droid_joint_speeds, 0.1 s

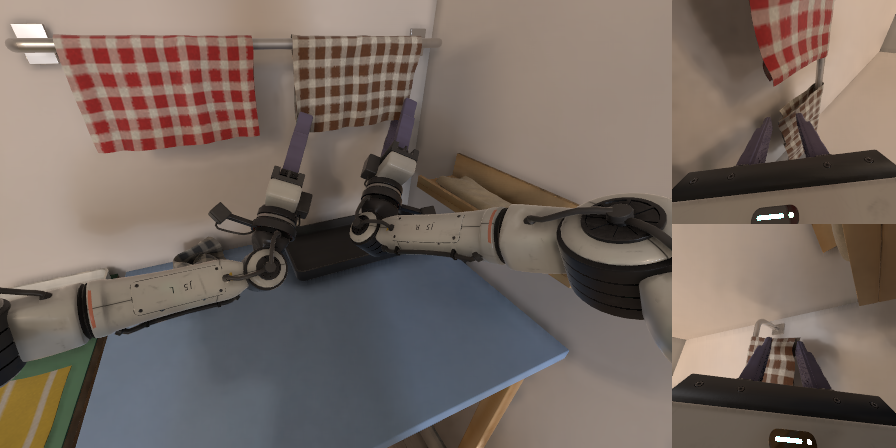R joints 94 4 -123 56 -18 -85 60, 767 -131 299, 78 -27 56, 62 25 -74, 45. L joints 74 25 -90 83 -62 -62 14, 701 61 287, 79 -19 59, -62 -25 74, 45. Torso joints 197. Base. Head 0 32. Camera 159 0 428, 85 0 -53, 0 -100 0

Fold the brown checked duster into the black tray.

[0.02, -0.02, 0.02, -0.04, 0.01, 0.04, -0.02, 0.65, 0.03, 0.01, 0.02, 0.01, 0.03, 0.03, -0.01, 0.65, 0.000, 0.000, 0.000, 0.00, 0.00, 0.00]
